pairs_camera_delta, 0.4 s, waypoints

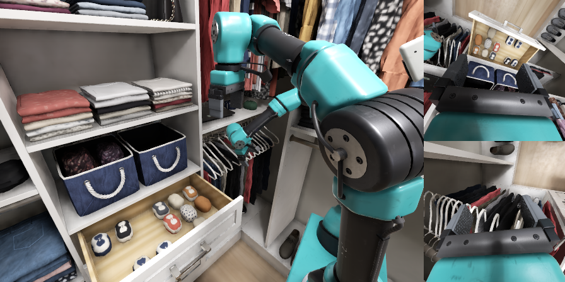R 208 91 1079, 48 71 52, -50 71 -50, 94. L 43 -95 549, 0 89 45, -60 36 -72, 94. Camera 1572, 0 -89 -45

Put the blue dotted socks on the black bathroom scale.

R: position x=+10 y=-140 z=+1 rotation rx=+6.7 ry=+0.2 rz=-27.2 | L: position x=+0 y=+0 z=+0
